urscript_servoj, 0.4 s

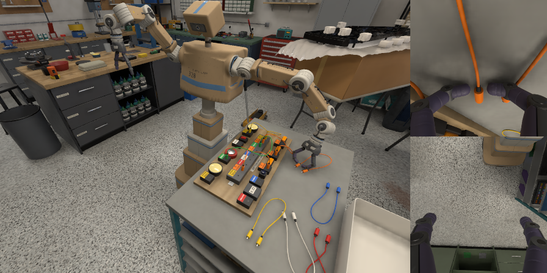R joints 147 10 -146 66 -85 64 31, 430 -290 1221, 2 0 -100, 0 100 0, 126, tips 0 -74 146, 0 74 147. L joints 148 85 113 56 43 39 6, 141 714 830, 36 -16 -92, 39 92 0, 22, tips 0 20 130, 0 -19 131. Torso joints 525. Base. Camera 1007 725 1551, -64 -48 -60, -60 80 0
servoj([2.5644, 0.1695, -2.5489, 1.1524, -1.4753, 1.1168, 0.5371]) # right
rq_move(0) # right
set_thumb([0.000, -0.074, 0.146]) # right
set_index([0.000, 0.074, 0.147]) # right
servoj([2.5761, 1.4783, 1.9700, 0.9832, 0.7497, 0.6794, 0.0989]) # left
rq_move(210) # left
set_thumb([0.000, 0.020, 0.130]) # left
set_index([0.000, -0.019, 0.131]) # left
set_torso([0.525])
set_base([0.000, 0.000, 0.0000])

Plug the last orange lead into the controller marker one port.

servoj([2.5647, 0.1680, -2.5483, 1.1522, -1.4758, 1.1172, 0.5379]) # right
servoj([2.5729, 1.4528, 2.0218, 1.0378, 0.6747, 0.6658, 0.0549]) # left
rq_move(209) # left
set_index([0.000, -0.020, 0.131]) # left
set_base([0.000, 0.000, 0.0002])
